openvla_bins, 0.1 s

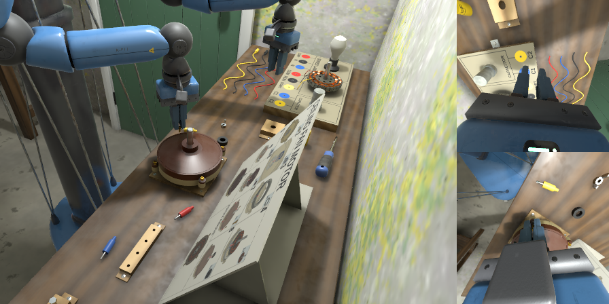R -131 -77 863, -7 75 65, 91 -21 34, 8. L 146 -259 1011, -8 75 65, -74 -48 47, 20. Base. Camera 1395, 8 -75 -65

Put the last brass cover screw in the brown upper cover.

127 131 131 128 128 128 0 128 128 128 128 128 128 53 128 128 128
